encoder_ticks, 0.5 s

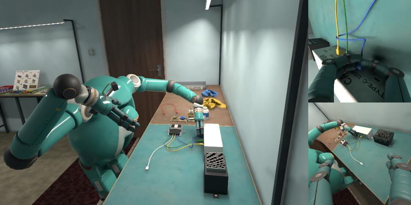R joints 11 80 50 113 132 -93 88, 332 -333 367, 29 73 -61, 73 -59 -35, 126, tips 0 -75 146, 12 74 147, -12 74 147. L joints 60 67 -52 99 -80 51 135, 516 165 39, 18 -61 -77, -13 76 -63, 2, tips 0 12 129, 12 -3 132, -12 -13 133. Torso joints 455. Base. Camera 701 -926 631, -37 87 -31, 93 37 -7
2175,2962,2623,3329,3550,994,3045,126,0,-75,146,12,74,147,-12,74,147,2735,2811,1453,3178,1140,2626,3582,2,0,12,129,12,-3,132,-12,-13,133,455,0,0,2048

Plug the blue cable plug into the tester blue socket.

2175,2963,2622,3329,3550,994,3045,126,0,-75,146,12,74,147,-12,74,147,2735,2811,1452,3180,1139,2626,3585,22,0,21,131,12,-20,130,-12,-20,130,455,0,0,2048
